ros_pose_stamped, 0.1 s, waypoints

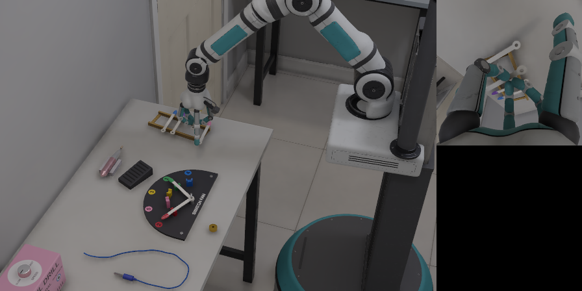R 624 47 866, 7 0 -100, 100 3 7, 8, tips 0 -12 134, 100 -32 140, 7 10 133, -7 10 134, -100 -32 140. Base. Camera 118 1764 2300, 18 -74 -65, -97 -24 0
pose: {position: {x: 0.6240, y: 0.0466, z: 0.8660}, orientation: {x: 0.694, y: 0.719, z: 0.024, w: 0.022}}
gripper: {position: 0.0078}
thumb: {thumb_x: 0.0000, thumb_y: -0.0119, thumb_z: 0.1336}
index: {index_x: 0.0996, index_y: -0.0323, index_z: 0.1397}
middle: {middle_x: 0.0067, middle_y: 0.0098, middle_z: 0.1335}
ring: {ring_x: -0.0070, ring_y: 0.0097, ring_z: 0.1341}
little: {little_x: -0.0996, little_y: -0.0323, little_z: 0.1397}
base: {forward: 0.0000, left: 0.0000, turn_left: 0.000}

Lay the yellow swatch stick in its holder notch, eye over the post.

pose: {position: {x: 0.6106, y: 0.1345, z: 0.9083}, orientation: {x: 0.528, y: 0.833, z: 0.122, w: 0.116}}
gripper: {position: 0.0000}
thumb: {thumb_x: 0.0000, thumb_y: -0.0071, thumb_z: 0.1303}
index: {index_x: 0.0975, index_y: -0.0323, index_z: 0.1407}
middle: {middle_x: 0.0052, middle_y: 0.0068, middle_z: 0.1305}
ring: {ring_x: -0.0048, ring_y: 0.0069, ring_z: 0.1307}
little: {little_x: -0.0976, little_y: -0.0313, little_z: 0.1407}
base: {forward: -0.0001, left: 0.0000, turn_left: 0.000}
